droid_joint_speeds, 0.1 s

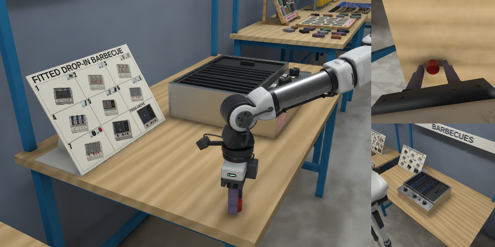R joints -88 83 105 46 84 75 30, 520 613 21, -1 0 -100, 21 -98 0, 47. Torso joints 670. Base. Camera 257 1268 543, 47 -78 -42, -86 -51 -2

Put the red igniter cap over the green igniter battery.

[0.00, 0.00, 0.00, 0.00, 0.00, 0.00, 0.00, 0.93, 0.000, 0.000, 0.000, 0.00]
